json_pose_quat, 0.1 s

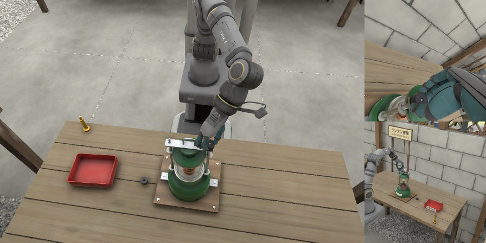R 549 56 293, 0 0 -100, 72 -69 0, 19, tips 17 23 104, 18 55 105, 3 54 105. Base. Camera 908 44 868, -59 -11 -80, -15 99 -2
{"arm": {"position": [0.549, 0.056, 0.293], "rotation": [0.001, -0.919, -0.394, 0.001], "gripper": 0.019, "thumb": [0.017, 0.023, 0.104], "index": [0.018, 0.055, 0.105], "middle": [0.003, 0.054, 0.105]}, "base": [0.000, 0.000, 0.000]}

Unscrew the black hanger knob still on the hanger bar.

{"arm": {"position": [0.548, 0.057, 0.293], "rotation": [0.001, -0.764, -0.645, 0.002], "gripper": 0.001, "thumb": [0.013, 0.041, 0.098], "index": [0.017, 0.044, 0.101], "middle": [0.003, 0.049, 0.103]}}
